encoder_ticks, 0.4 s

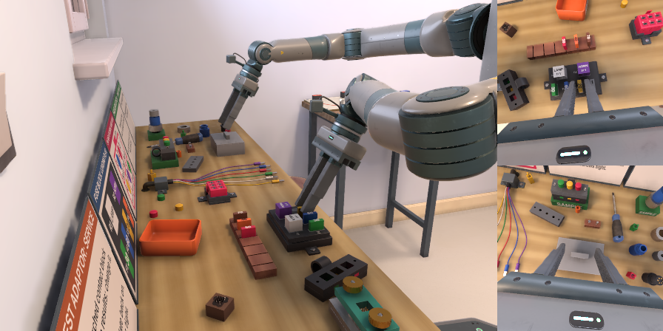R joints 66 73 -67 86 -100 59 7, 686 -588 95, 50 6 -86, 10 -99 -1, 72. L joints 78 15 -94 117 -132 98 107, 572 -5 52, 49 6 -87, 11 -99 -1, 22. Torso joints 687. Camera 794 761 435, -13 -93 -34, -99 15 -3
2800,2878,1280,3031,908,2715,2130,72,2937,2215,975,3376,546,3168,3268,22,687

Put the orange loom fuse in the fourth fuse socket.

2800,2877,1280,3030,908,2715,2130,72,2973,2221,1010,3352,591,3168,3227,22,687
